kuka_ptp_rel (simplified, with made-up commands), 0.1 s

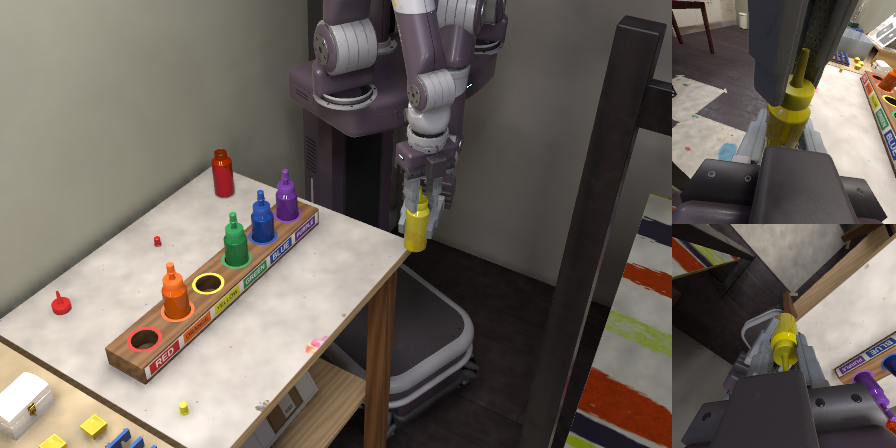R joints 11 4 34 113 -1 29 4, 355 -252 158, 0 -1 -100, -24 -97 1, 32. L joints -56 53 27 102 -1 -78 0, 348 -252 95, 52 -81 -26, -84 -54 1, 42. Torso joints 717. Base. Camera 1146 -1083 997, -61 49 -62, 63 78 0

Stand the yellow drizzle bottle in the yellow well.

R: PTP_REL {A1 -0.01, A2 -0.25, A3 0.15, A4 0.22, A5 -0.05, A6 -0.45, A7 6.66}
R: GRIP(0.2)
L: GRIP(35.8)
